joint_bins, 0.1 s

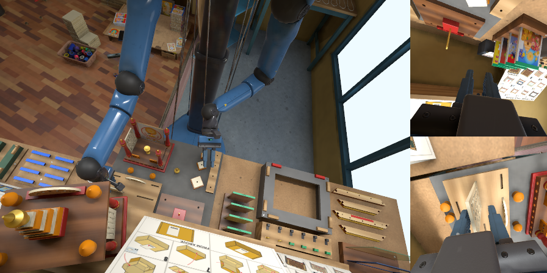R joints 5 35 48 0 -83 85, 625 -262 915, 0 0 -100, -100 1 0, 35. L joints -39 -19 108 -55 -59 -110, 451 118 986, 84 22 -50, -26 97 0, 21. Torso joints 828. Base. Camera 764 65 1822, -47 1 -89, -22 97 13

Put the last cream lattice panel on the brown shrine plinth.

128 128 128 128 128 128 0 128 128 128 128 128 128 55 128 128 128 128
